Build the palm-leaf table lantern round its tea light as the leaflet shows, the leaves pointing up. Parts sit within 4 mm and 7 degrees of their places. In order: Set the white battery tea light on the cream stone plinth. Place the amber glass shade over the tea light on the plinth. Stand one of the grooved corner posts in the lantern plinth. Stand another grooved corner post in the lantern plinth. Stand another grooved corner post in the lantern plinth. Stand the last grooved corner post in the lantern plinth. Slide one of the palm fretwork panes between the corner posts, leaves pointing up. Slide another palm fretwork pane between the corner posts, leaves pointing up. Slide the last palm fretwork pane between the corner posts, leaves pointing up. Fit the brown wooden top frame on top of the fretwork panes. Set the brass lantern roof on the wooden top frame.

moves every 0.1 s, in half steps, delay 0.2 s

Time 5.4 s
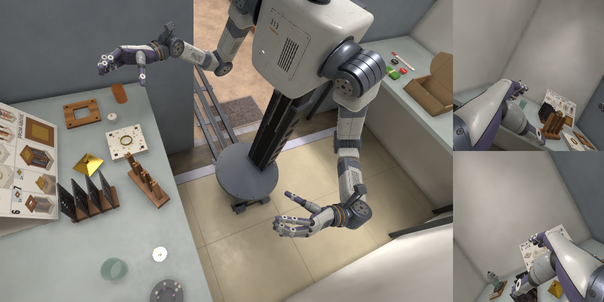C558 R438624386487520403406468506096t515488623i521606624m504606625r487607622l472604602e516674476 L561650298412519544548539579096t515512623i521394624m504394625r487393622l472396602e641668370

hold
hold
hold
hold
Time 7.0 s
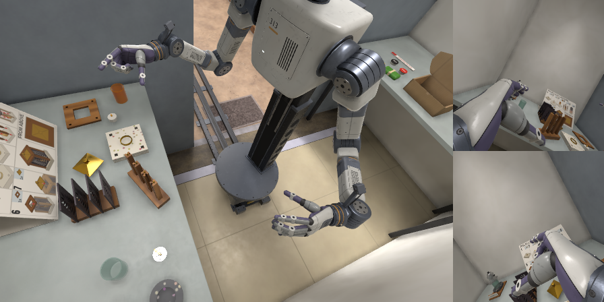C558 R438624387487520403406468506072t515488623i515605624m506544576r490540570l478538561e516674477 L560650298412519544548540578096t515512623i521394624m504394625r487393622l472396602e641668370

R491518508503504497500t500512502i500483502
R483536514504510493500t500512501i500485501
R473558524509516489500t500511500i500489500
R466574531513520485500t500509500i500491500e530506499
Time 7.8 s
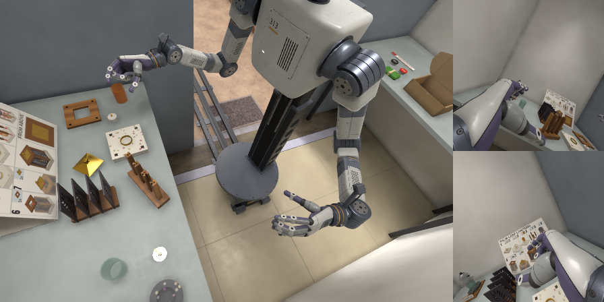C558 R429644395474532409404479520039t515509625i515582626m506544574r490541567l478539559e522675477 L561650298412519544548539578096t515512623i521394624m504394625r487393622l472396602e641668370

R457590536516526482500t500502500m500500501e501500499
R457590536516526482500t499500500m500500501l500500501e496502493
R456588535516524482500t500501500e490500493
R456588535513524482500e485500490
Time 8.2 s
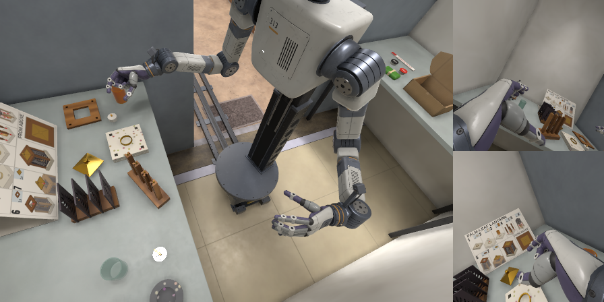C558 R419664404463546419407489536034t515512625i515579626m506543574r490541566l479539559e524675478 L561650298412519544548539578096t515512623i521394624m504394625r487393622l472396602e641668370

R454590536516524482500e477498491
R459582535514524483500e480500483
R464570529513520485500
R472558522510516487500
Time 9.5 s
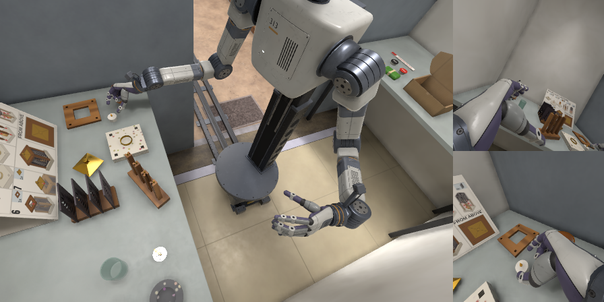C558 R403697418455568442421500561033t515513625i515580626m506544574r490541566l479539560e516675472 L560650298412519544548539578096t515512623i521394624m504394625r487393622l472396602e641668370

R494526489503502500500e492498491
R490538484504504501500e485498493
R487542484503504503500e486498486
R490538484e490500484
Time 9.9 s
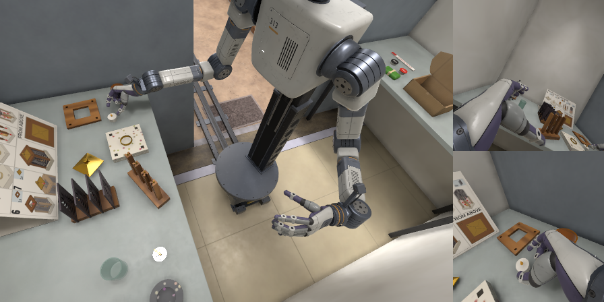C558 R402701416454569443421499562033t515513625i515580626m506544574r490541566l479539560e515675471 L561650298412519544548540578096t515512623i521394624m504394625r487393622l472396602e641668370

R493526487t500505500i500495500e490498490
R496520493e492498494
R497514497t500505500i500495500e496498496
R499508499t500505500i500494500e499500496
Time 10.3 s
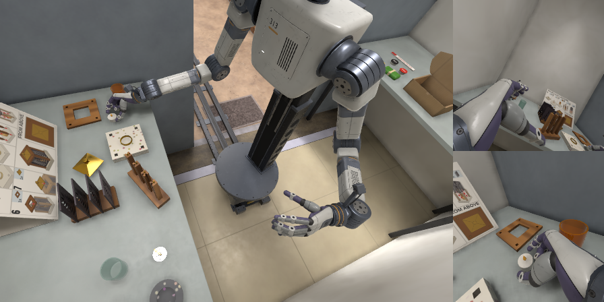C558 R400708413453568444422498563030t515516625i515577626m506544574r490541566l479539560e513674468 L560650298412519544548539578096t515512623i521394624m504394625r487393622l472396602e641668370

R499502499t500505500i500494500e500500497
Rt500505500i500494500e499500499
Rt500505500i500494500
Rt500504499i500495499
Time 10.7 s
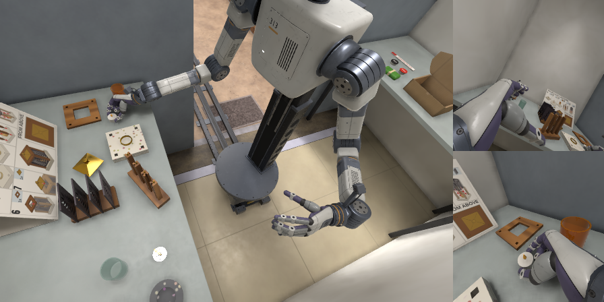C558 R399709413453569444422498563022t515521625i515571626m506543574r490541566l479539560e512674468 L560650298412519544548539578096t515512623i521394624m504394625r487393622l472396602e641668370

Rt500508498i501491498m500500497r500500498l500500498
Rt501512497i502488497r500500497l501500497
Rm500500497
R500498500t501513497i501487497m500500497r500500497l501501497
R500490500m500500497r500500497
R501480499m500500497l500500498
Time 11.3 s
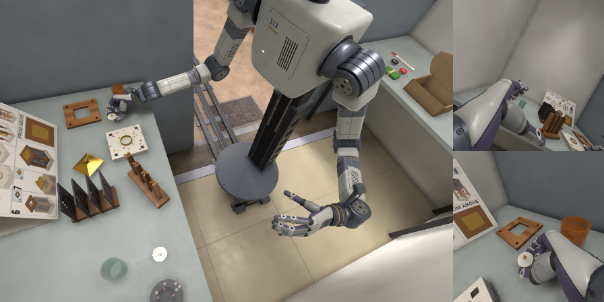C558 R399709413453569444422498563019t515522624i516569626m506544571r490541563l479539557e512674468 L560650298412519544548539578096t515512623i521394624m504394625r487393622l472396602e641668370

R507466490500498500500m500500497r500500497l500500498
R516456479500494500500
R532454458500488500500m500500497r500501497l500501498e501500507
R544460440500482500500e504502504
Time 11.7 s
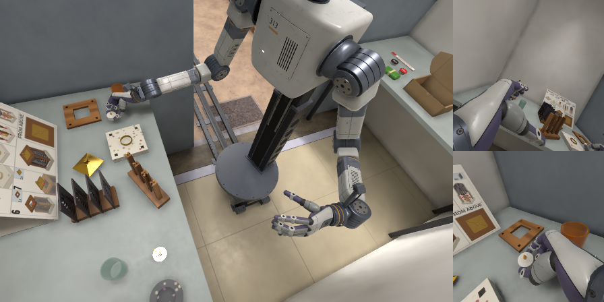C558 R400704411454568444422498562019t515522624i515569626m506544567r490540560l479540554e512674468 L560650298412519544548539578096t515512623i521394624m504394625r487393622l472396602e641668370

R554472427500478500500m500500497r499501498l500501498e507502499
R559482420500476500500e510502493
R556488423500478500500e504502493
R550494431500480500500m500501499r500501499l500501499e493500501
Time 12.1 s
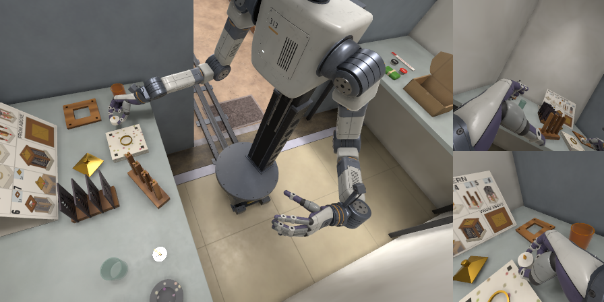C558 R410696398462569438414498551019t515522624i515569626m506544564r490541557l479541552e513674469 L560650298412519544548540578096t515512623i521394624m504394625r487393622l472396602e641668370

R540500444500482500500e486496508
R530506459499486499500e489496506
R519510473499492499500e497498500
R509514489500496500500
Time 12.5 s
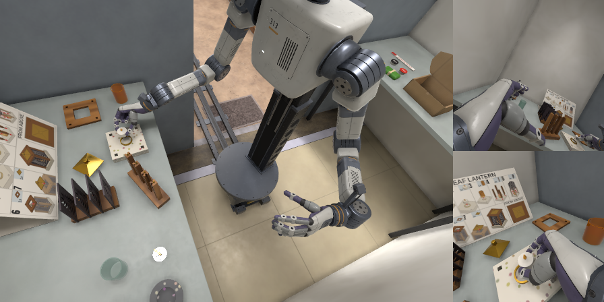C558 R421695384471569434408498538020t515522624i515569626m506545563r490542556l478542551e513674468 L560650298412519544548540578096t515512623i521394624m504394625r487393622l472396602e641668370

R503512497
R500510500
hold
R500502500
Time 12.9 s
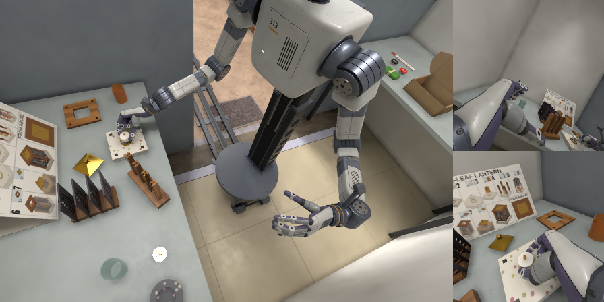C558 R423698381473569433407498536020t515522624i515569626m506545563r490542556l478542551e513674468 L560650298412519544548539578096t515512623i521394624m504394625r487393622l472396602e641668370

hold
hold
R499504499500500503500
R499510499t499512498r500501500
R499514499500500503500
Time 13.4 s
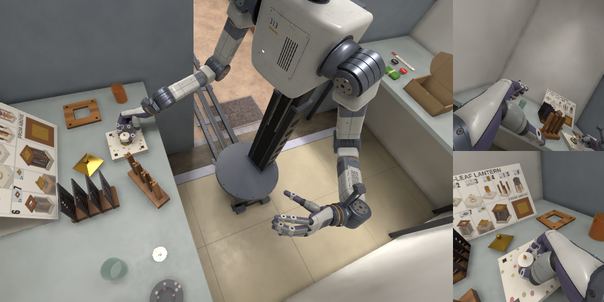C558 R422698381472569433407498536020t515522624i515569626m506545563r490542556l478542551e513674468 L560650298412519544548539578096t515512623i521394624m504394625r487393622l472396602e641668370

R499514499
R500514500
R499510501t502513497
R499506501
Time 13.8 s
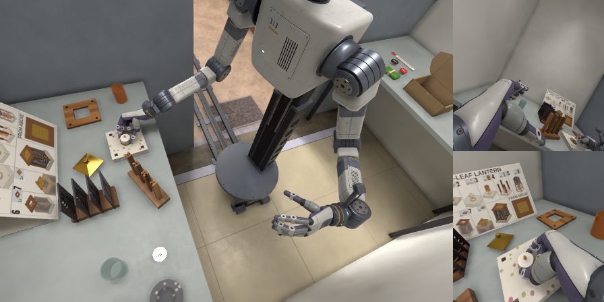C558 R422701381471568433407496536020t514522624i515569626m506545563r490543556l478542551e514674467 L560650298412519544548539578096t515512623i521394624m504394625r487393622l472396602e641668370

R500504500
hold
R500502500
hold
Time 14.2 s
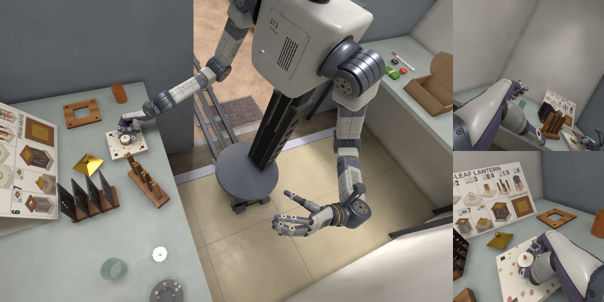C558 R422702381471568433407496536020t515522624i515569626m506545563r490543556l478542551e514675467 L561650298412519544548540578096t515512623i521394624m504394625r487393622l472396602e641668370

hold
Rt500506499i501493499
R500500500t499500500i500499500
Rt500498500i500502500
Rt500496500i500504500
Rt500491500i500511500m500499503r500499502l500499501
Rt499491500m500499506r500500504l501497503
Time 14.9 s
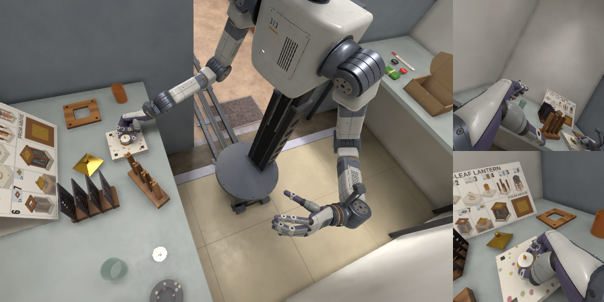C558 R422702381471568433407496536023t516520624i515571626m506545563r490543556l478542551e514675467 L560650298412519544548540578096t515512623i521394624m504394625r487393622l472396602e641668370

Rt499496500i500505500r500499504l500499504
R500498500m500500506r500497504l500499503
R503490506t500502500m500500506r500497504l500501504
R505478517r500498504l501499504
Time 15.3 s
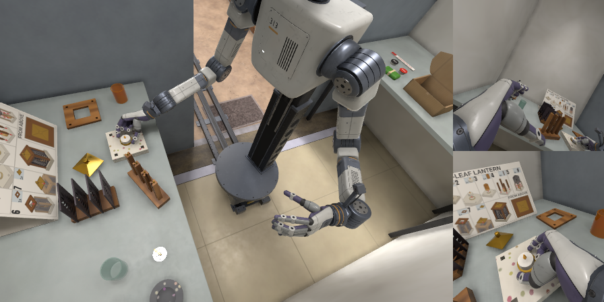C558 R422702381471568433407496536034t515513624i515580626m506544568r490542560l478540554e514675467 L560650298412519544548540578096t515512623i521394624m504394625r487393622l472396602e641668370

R505470531500502500500r500500502l501499504
R502466540m500500501r500500502
R494466557497504500500e498494549
R484470572497508500500t500497500i500503500r500501501e498490555
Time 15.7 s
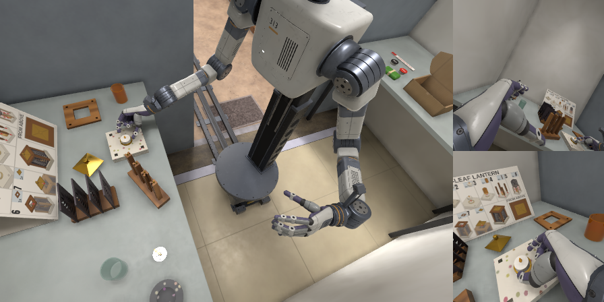C558 R423698385471568433407496537033t515514624i515580626m506543574r490540564l479539559e515675470 L560650298412519544548539578096t515512623i521394624m504394625r487393622l472396602e641668370

R475476583497512500500t500490500i500510500r500501501e501488555
R469480589496512501500t500490500e501486555
R467484592494512500500e501486555
R464484592494512500500e501484552
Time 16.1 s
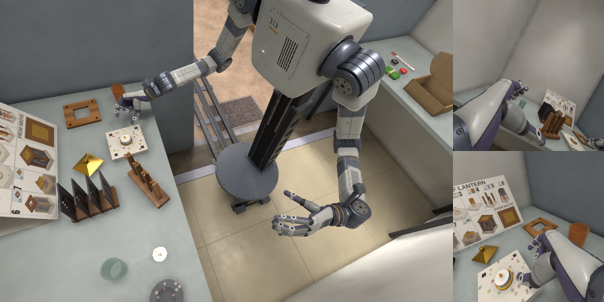C558 R420692399467567433409497542037t515511625i515583626m506543574r490540565l479539559e515673481 L560650298412519544548540578096t515512623i521394624m504394625r487393622l472396602e641668370

R464484592497514500500e501482550
R464484592497514500500e501482547
R464486592496514501500e501482544
R467488589496512501500e501480541
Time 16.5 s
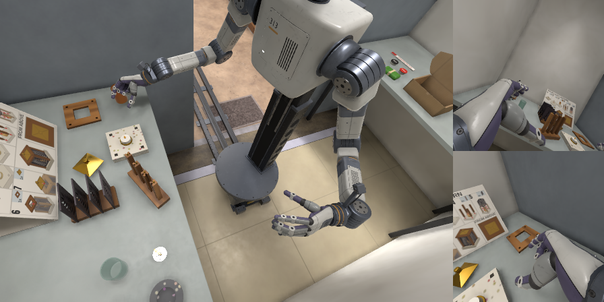C558 R412688421460565435414498551048t515504624i515589626m506543574r490540566l479539559e515669493 L560650298412519544548540578096t515512623i521394624m504394625r487393622l472396602e641668370

R471488576497512500500e500482534
R475490561497510500500
R483494545497506500500
R490496530499504501500
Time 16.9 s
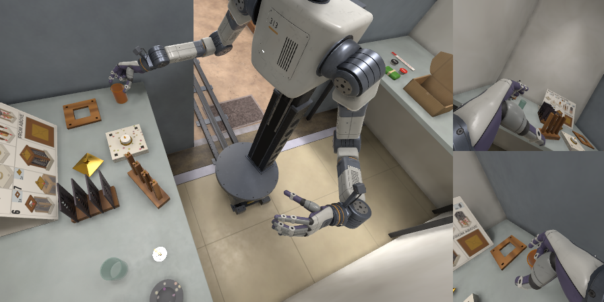C558 R405685439454562437419500559048t515504624i515589626m506543574r490540566l479539559e515665502 L561650298412519544548540578096t515512623i521394624m504394625r487393622l472396602e641668370

R493498518500504500500
R496500510
R497498506
hold
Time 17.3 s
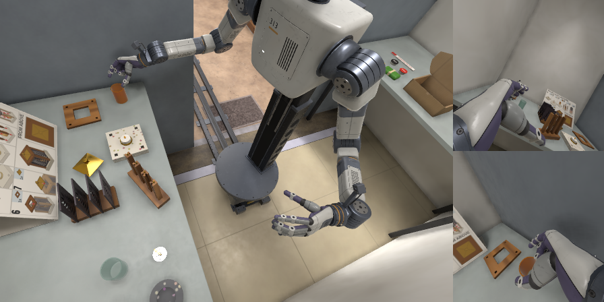C558 R403684445452562437421500561048t515504624i515589626m506543574r490540566l479539559e516663504 L561650298412519544548540578096t515512623i521394624m504394625r487393622l472396602e641668370

hold
R500514500
R500530500
R500542500
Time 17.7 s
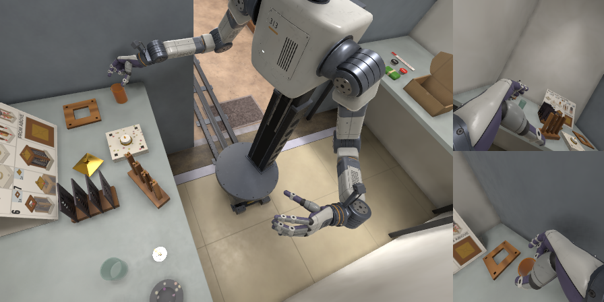C558 R403684446452562438421500561048t515504624i515589626m506543574r490540566l479539559e515663505 L560650298412519544548540578096t515512623i521394624m504394625r487393622l472396602e641668370

R499546499
R499540499e507510487
R500530500t500505500i500498499e506506492
R500522500e504504493
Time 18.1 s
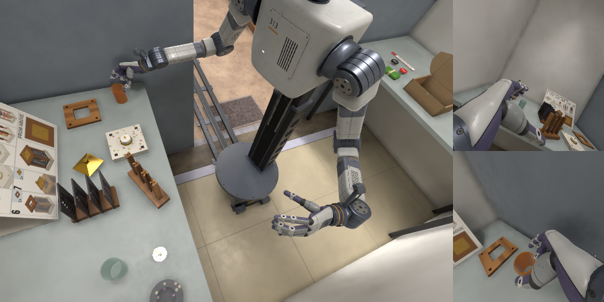C558 R402693445452562438421500561048t515504624i515589626m506543574r490540566l479539559e517665502 L560650298412519544548539578096t515512623i521394624m504394625r487393622l472396602e641668370

R500516500i500497500e504504493
Rt500504500i500494500e501502496
R500502500t500504500
Rt500504500i500495500
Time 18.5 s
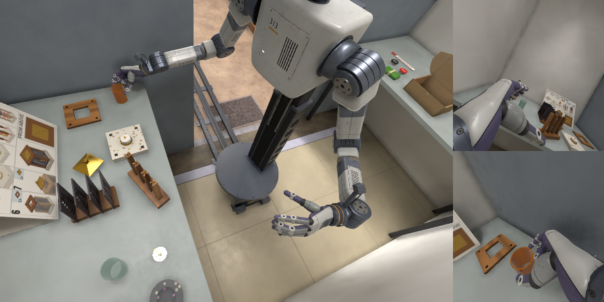C558 R402698446452562438421500561042t515508624i515587625m506543574r490540566l479539559e518666500 L560650298412519544548540578096t515512623i521394624m504394625r487393622l472396602e641668370

Rt500504500i500495500
Ri500495500
Rt500499500i500499500
Rt500504500i501495500r500500499
Rt501510499i502490499m500500497r500500497l500500498
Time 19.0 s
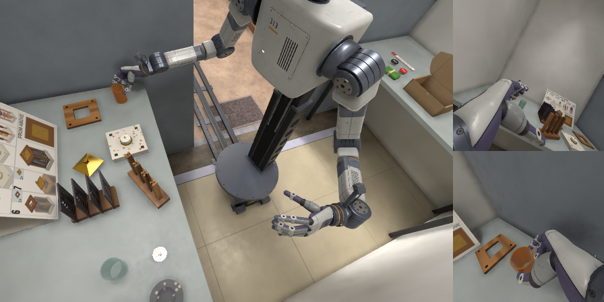C558 R402698446452562438421500561035t515512624i515580625m506543574r490540566l479539559e518666500 L560650298412519544548539578096t515512623i521394624m504394625r487393622l472396602e641668370

R500498500t501515498i502486498l501500497
R500492500m500500497r500500497
R501480499t501516498i501485498m500500497r500500497l501501497
R503466489m500500497r500500497
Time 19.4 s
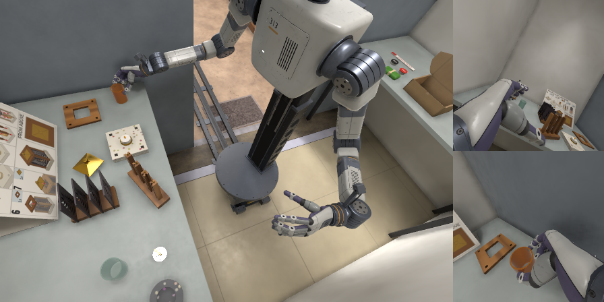C558 R402698446452562438421500561033t515513624i516578625m506543572r490540564l479539558e518666500 L560650298412519544548539578096t515512623i521394624m504394625r487393622l472396602e641668370

R509454475499498501500m500500497r500500497l500500498e490494507
R517450449499492501500m500500497r500500497l500500498
R525454428499488501500
R528462411499486501500m500500497r500501498l500501498
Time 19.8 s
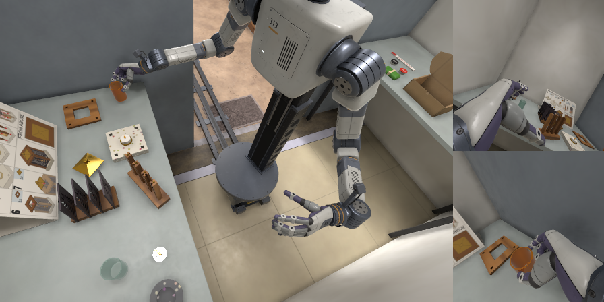C558 R403691443452561437420500561032t515514624i515578625m506544568r490540560l479540555e517666501 L560650298412519544548540578096t515512623i521394624m504394625r487393622l472396602e641668370

R531472406497486500500e488512467
R532478404497486500500e486512463
R532480404499486501500m500501498r499501499l500501499e488514459
R532482404499486501500e488514456
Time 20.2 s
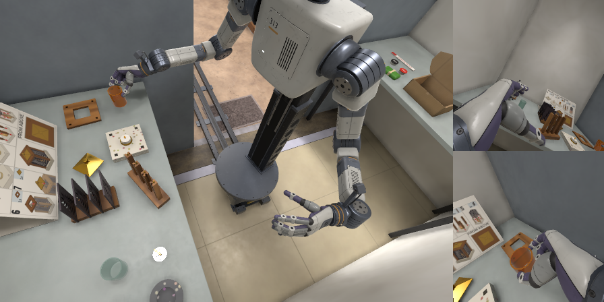C558 R409683425458560432415500553032t515514624i515578625m506544565r491541558l479540552e515667496 L560650298412519544548539578096t515512623i521394624m504394625r487393622l472396602e641668370

R533482403497484500500
R532486407497484500500t502516498r500501499l500501499
R531486411497486503500
R526490424499488501500
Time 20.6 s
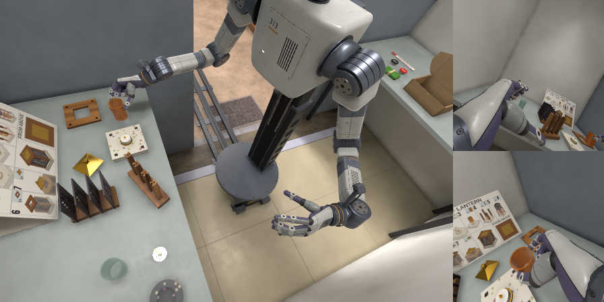C558 R416679404465559427410500544033t515514624i515578625m506545563r490542557l478541552e512670486 L560650298412519544548539578096t515512623i521394624m504394625r487393622l472396602e641668370

R522494437497490500500e490504465
R513502456e493502479
R509508472499496501500e497502486
R504516487
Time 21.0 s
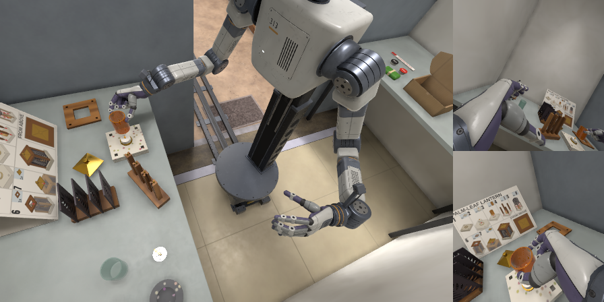C558 R422677387471558424406500535033t515514624i515578625m506545563r490542556l478542551e510672477 L560650298412519544548539578096t515512623i521394624m504394625r487393622l472396602e641668370

R503520497
R501522501
R501522501
R500516500
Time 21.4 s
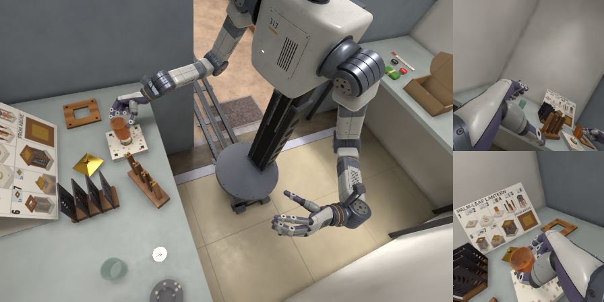C558 R423680383472557423406500534033t515514624i515578625m506545563r490542556l478542551e511673475 L560650298412519544548539578096t515512623i521394624m504394625r487393622l472396602e641668370

R500510500
R499506501
hold
hold
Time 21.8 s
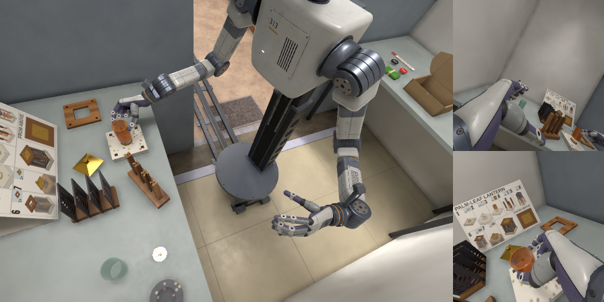C558 R423683383472557423406500534033t515514624i515578625m506545563r490542556l478542551e512673474 L560650298412519544548539578096t515512623i521394624m504394625r487393622l472396602e641668370

hold
R500506500501500499500
R500516500504500499500
R500518500
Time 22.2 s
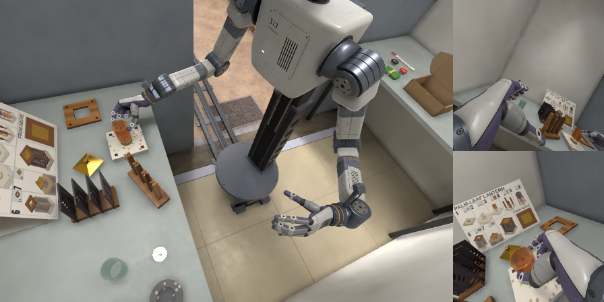C558 R423684383472557423406500534033t515514624i515578625m506545563r490542556l478542551e512673474 L560650298412519544548539578096t515512623i521394624m504394625r487393622l472396602e641668370

R500518500
R500518500
R501518499
R501514499
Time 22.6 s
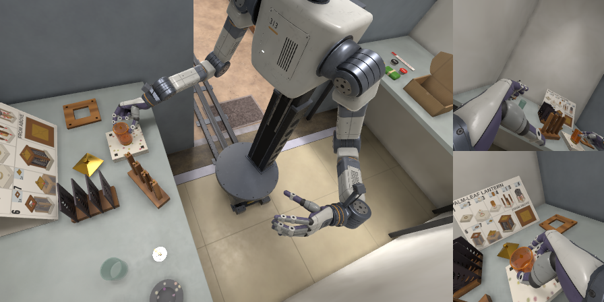C558 R423688383473559424406500534033t515514624i515578625m506545563r490542556l478542551e513674474 L560650298412519544548539578096t515512623i521394624m504394625r487393622l472396602e641668370

R500510500
R499504501
R500502500
hold
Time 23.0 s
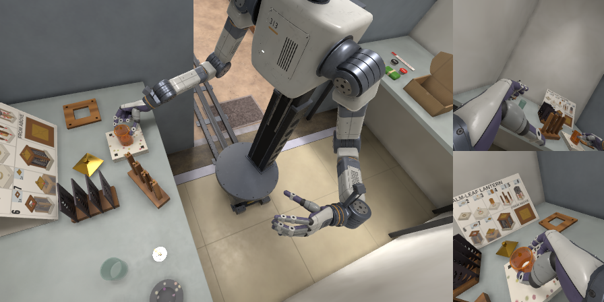C558 R423691383473559424406500534033t515514624i515578625m506545563r490542556l478542551e514674473 L560650298412519544548539578096t515512623i521394624m504394625r487393622l472396602e641668370

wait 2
Rt501508499i501492499
Rt499500500i500499500
Rt500498500i500502500
Rt500496500i500504500
Rt500492500i500510500m500499503r500499502l500499501
Rm500500506r500497503l501497503
Rt500496500i500505500m500500506r500499506l500499504
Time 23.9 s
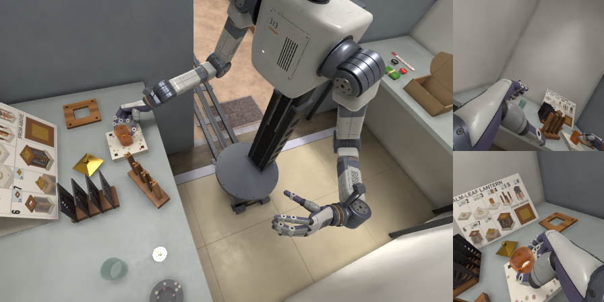C558 R423691383473559424406500534037t515511624i515580625m506545563r490542556l478542551e514674473 L560650298412519544548540578096t515512623i521394624m504394625r487393622l472396602e641668370

R500496500m500500506r500499504l500499503
R500484500m500500505r500500503l500499505
R499466501m500499504r500500502
R499448501m500500503r500500502l501499504e480494508
